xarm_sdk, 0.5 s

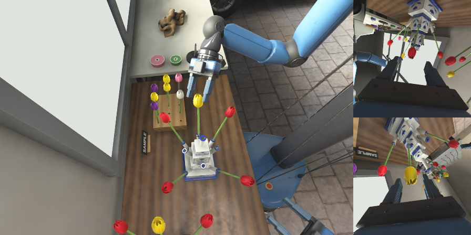R 506 -209 1110, 48 59 -64, -57 77 27, 54. L 406 204 994, 35 -92 -15, 93 36 -4, 67. Base. Camera 665 121 1618, -11 -48 -87, -94 33 -7
right.set_servo_cartesian([505.8, -208.6, 1110.0, 156.9, 45.5, -160.2])
right.set_gripper_position(490)
left.set_servo_cartesian([406.2, 203.9, 994.0, -165.8, 81.1, 125.1])
left.set_gripper_position(610)
base.move(0.0, 0.0, 0.0)

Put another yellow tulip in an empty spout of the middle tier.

right.set_servo_cartesian([512.1, -280.3, 1156.9, 164.4, 45.0, -151.3])
left.set_servo_cartesian([406.3, 203.9, 993.9, -165.8, 81.1, 125.1])
base.move(0.1, 0.1, 0.0)
